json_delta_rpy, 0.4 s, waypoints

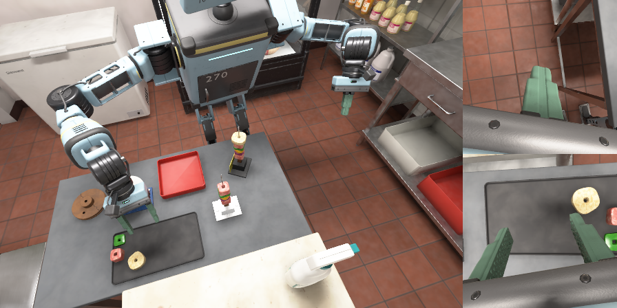R 573 -454 167, 46 5 -89, 8 -100 -1, 68. L 465 317 231, 46 -21 -86, -43 -90 -1, 0. Base. Camera 887 -255 824, -56 17 -81, 36 93 -5

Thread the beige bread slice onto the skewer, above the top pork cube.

{"right": {"position": {"x": 50.1, "y": -85.5, "z": -104.1}, "rotation": {"roll": 0.1, "pitch": -0.3, "yaw": 3.5}}, "left": {"position": {"x": 0.2, "y": 0.1, "z": 0.2}}, "base": {"forward": -0.1, "left": -0.1, "turn_left": 0.0}}
